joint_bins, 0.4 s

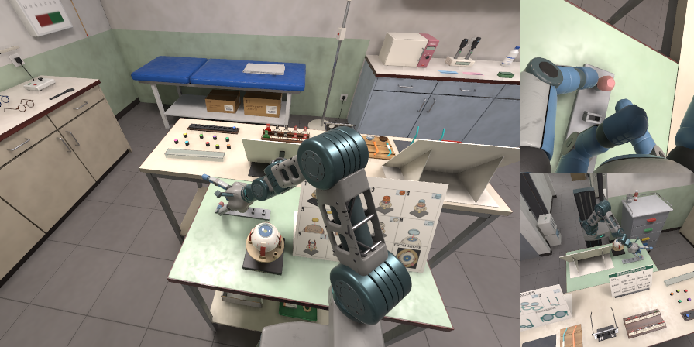R joints 3 -45 31 118 -19 -10 66, 530 402 58, 25 65 -72, 93 -36 0, 34, tips 0 -26 157, 126 0 136, 0 26 158, 24 0 98. Torso joints 577. Base. Camera 21 177 733, 71 12 -69, 17 -99 0

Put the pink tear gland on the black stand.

122 132 143 117 129 123 128 54 128 128 128 128 128 128 128 128 128 128 128 128 128 128 128 128
